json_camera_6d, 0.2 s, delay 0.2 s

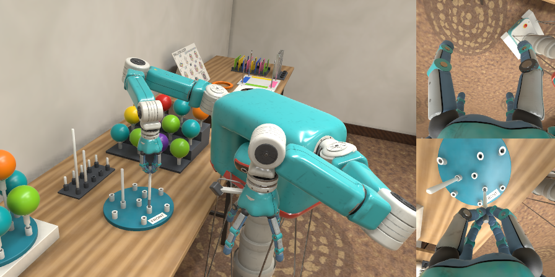R -200 105 1288, -7 90 43, 82 30 -48, 5, tips 0 -8 123, 8 0 124, 0 10 123, -10 0 123. L 95 206 791, -7 90 43, -62 -38 68, 126, tips 0 73 123, 73 0 123, 0 -73 123, -73 0 123. Base. Camera 1602, 7 -90 -43
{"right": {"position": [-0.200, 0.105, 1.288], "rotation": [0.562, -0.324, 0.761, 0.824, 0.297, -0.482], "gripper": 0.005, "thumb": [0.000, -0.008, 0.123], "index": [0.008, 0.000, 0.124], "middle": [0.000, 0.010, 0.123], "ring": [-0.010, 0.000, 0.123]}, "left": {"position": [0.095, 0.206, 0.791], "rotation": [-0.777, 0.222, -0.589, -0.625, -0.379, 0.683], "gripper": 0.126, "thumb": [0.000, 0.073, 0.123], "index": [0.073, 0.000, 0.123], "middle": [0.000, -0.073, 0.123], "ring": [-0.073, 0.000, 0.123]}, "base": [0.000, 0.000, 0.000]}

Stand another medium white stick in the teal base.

{"right": {"position": [-0.200, 0.118, 1.295], "rotation": [0.562, -0.324, 0.761, 0.824, 0.297, -0.482], "gripper": 0.000, "thumb": [0.000, 0.000, 0.118], "index": [-0.005, 0.000, 0.116], "middle": [0.000, -0.004, 0.116], "ring": [0.002, 0.000, 0.117]}, "left": {"position": [0.095, 0.206, 0.791], "rotation": [-0.777, 0.222, -0.589, -0.625, -0.379, 0.683], "gripper": 0.126, "thumb": [0.000, 0.073, 0.123], "index": [0.073, 0.000, 0.123], "middle": [0.000, -0.073, 0.123], "ring": [-0.073, 0.000, 0.123]}, "base": [0.000, 0.000, 0.000]}
